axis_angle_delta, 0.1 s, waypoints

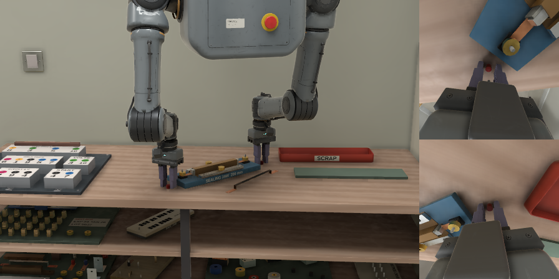R 450 -219 18, 0 0 -100, 21 -98 0, 23. L 278 166 17, 0 0 -100, -65 -76 0, 27. Base. Camera -1661 488 713, 94 -23 -27, -24 -97 -1

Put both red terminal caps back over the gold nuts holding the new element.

right position: 0.0 0.0 0.1; gripper: 0.2
left position: 0.0 0.0 0.1; rotation: 0.06 -0.15 -0.99 0.5; gripper: 0.0
base: 0.0 0.0 0.0
